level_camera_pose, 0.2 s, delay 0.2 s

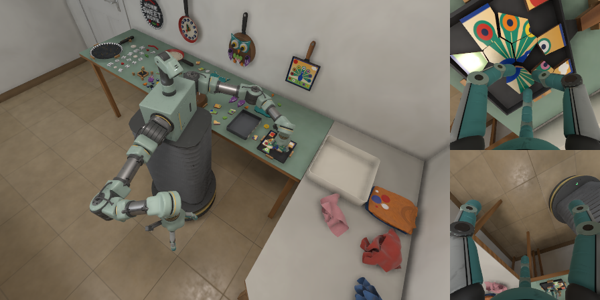R -151 924 288, 0 100 0, 2 0 100, 142, tips 0 -82 147, 71 41 147, -71 41 147. L 407 1084 852, 15 96 23, 53 -27 81, 37, tips 0 21 143, 27 -10 146, -28 -10 146. Base. Camera 1128, 4 80 60, 100 -5 0
R462731322500600500502500600142t500500500i500500500m500500500 L602771463515596523553473581037t500500500i500500500m500500500 B500500500

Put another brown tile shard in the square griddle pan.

L601773464516596521552473581022i485503495m515503495
